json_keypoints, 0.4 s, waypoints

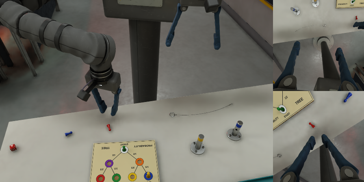R 479 -37 46, 0 0 -100, -11 -99 0, 23. L 358 212 265, 0 0 -100, 6 -100 0, 124. Camera 931 179 634, -68 -17 -72, -21 98 -3
{"right": {"points": [478.2, -36.9, 166.0, 480.9, -15.7, 46.0, 476.4, -58.6, 46.1]}, "left": {"points": [357.9, 211.6, 385.4, 362.2, 139.8, 265.3, 353.8, 283.5, 265.4]}}

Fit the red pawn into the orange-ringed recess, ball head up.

{"right": {"points": [510.9, -29.9, 167.7, 503.5, -9.8, 47.7, 518.8, -50.1, 47.7]}}
